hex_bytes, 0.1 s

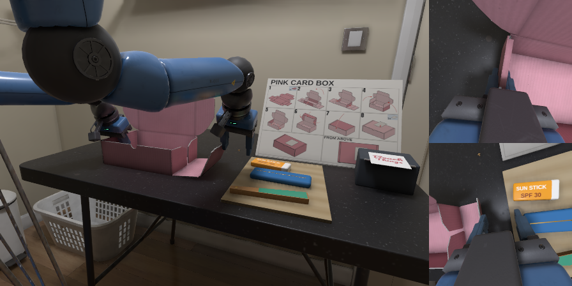R 66 182 647, 9 86 50, 93 12 -36, 60. L -301 233 789, 17 87 46, 93 1 -36, 13. Base. Camera 259, 0 26 97, 100 -1 0

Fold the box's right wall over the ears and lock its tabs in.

81E7597CC8C37FF87752D800800800800800800E5D800800800
